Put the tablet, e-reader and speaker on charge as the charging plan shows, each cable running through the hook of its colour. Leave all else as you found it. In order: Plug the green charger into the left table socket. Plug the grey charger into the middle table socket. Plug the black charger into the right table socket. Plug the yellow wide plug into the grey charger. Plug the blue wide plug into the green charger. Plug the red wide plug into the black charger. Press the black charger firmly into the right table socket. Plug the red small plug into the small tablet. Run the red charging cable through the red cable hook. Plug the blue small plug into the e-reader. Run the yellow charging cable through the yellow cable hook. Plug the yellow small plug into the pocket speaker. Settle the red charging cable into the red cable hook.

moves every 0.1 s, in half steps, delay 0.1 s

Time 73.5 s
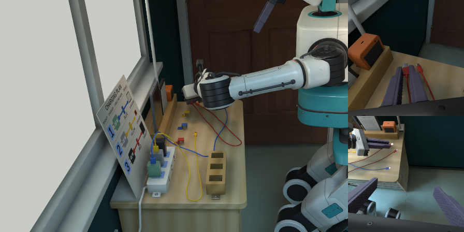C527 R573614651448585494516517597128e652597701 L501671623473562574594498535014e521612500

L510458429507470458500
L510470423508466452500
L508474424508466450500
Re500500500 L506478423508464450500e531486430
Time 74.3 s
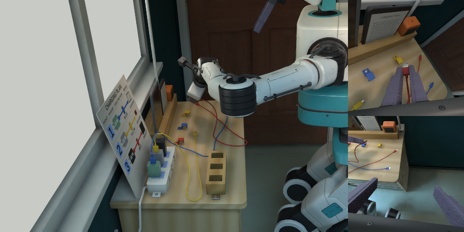C527 R573614651448585494516517597128e653596701 L505656591482569570545442568014e531605470

L492488424503462452500
L492488426503460454500
L492488426501460453500
L490490426501462453500
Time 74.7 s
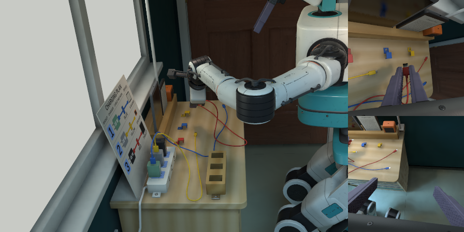C527 R573614651448585494516517597128e653596701 L503653574488573567499432573014e540604459

L488488425503460454500
L483488425503458454500
L477486425500458455500
L471484425500458455500
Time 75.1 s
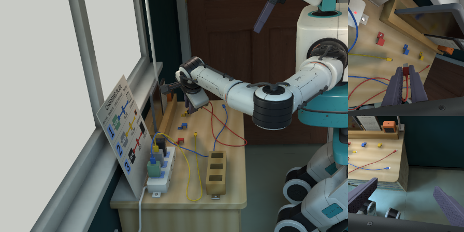C527 R573614651448585494516517597128e653596701 L500651557494575566453440564014e548604451

L465482424501456458500
L458480424500454460500
L452480424498454461500
L447482426497454463500
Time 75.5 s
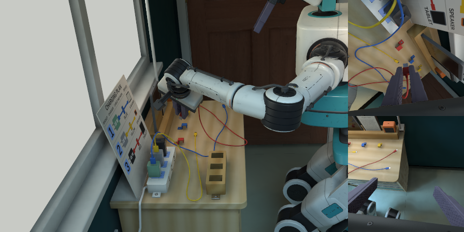C527 R573614651448585494516517597128e653596701 L493646540497576565418461542014e552604449

L442486433498458465500e484488513
L430494458498472478500e466484528
L423506484497486490500
L441528497
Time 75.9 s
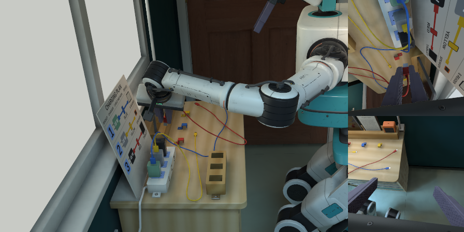C527 R574614651448585494516516597128e653596701 L479643526498577563402485515014e548602452

L468542501498498499500
L496538499498500493500
L514526497499500487500
L520514497497500484500
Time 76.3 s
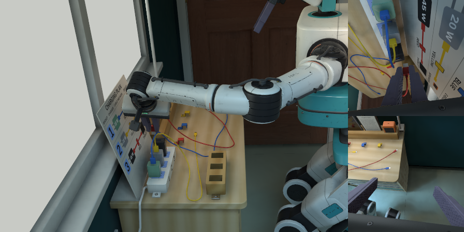C527 R573614651448585494516516597128e653596701 L471650526500578562401490513014e542603457

L518506498497500484500
L511502500
hold
hold
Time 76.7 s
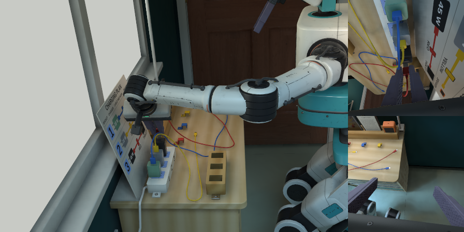C527 R573614651448585494516517597128e653596701 L475652525508579561401500513014e540603459

hold
L497506501476500519500
L496512500457498535500
L497508501468498528500
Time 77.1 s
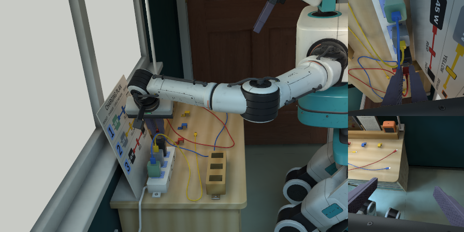C527 R573614651448585494516516597128e653596701 L475653525500586551401492513014e541602458

L499510502
L499510502
L501508503
L505508504
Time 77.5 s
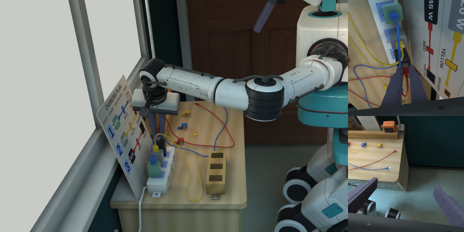C527 R574614651448585494516517597128e653596701 L474654526492590543402485513014e543601456

L507508503
L511506500
L512506496501500496500
L507508494511500489500
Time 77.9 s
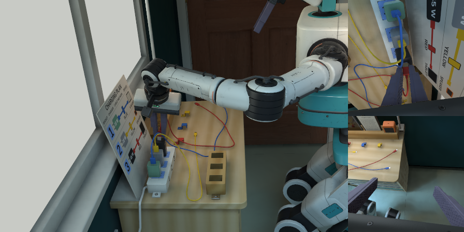C527 R574614651448585494516517597128e653596701 L476654527492590543402485513014e543601456

L503510493520500480500
L499512491522500476500
L495514492519502477500e482504519
L495518492513502483500
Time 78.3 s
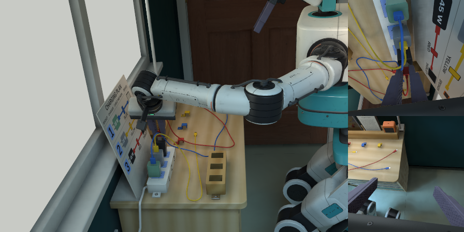C527 R574614651448585494516517597128e653596701 L475654526503582557401495512014e543603456

L494520493504500491500
hold
hold
hold
L501512498499500504500
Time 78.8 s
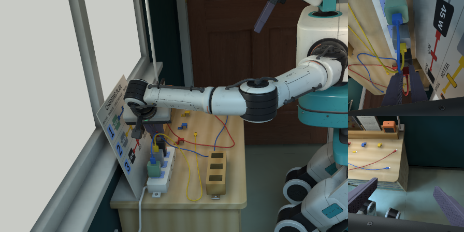C527 R574614651448585494516517597128e653596701 L474654525508578562401500512014e540603459

L502506501499500508500
L501504503500500511500
L499504502500502511500
L502506501
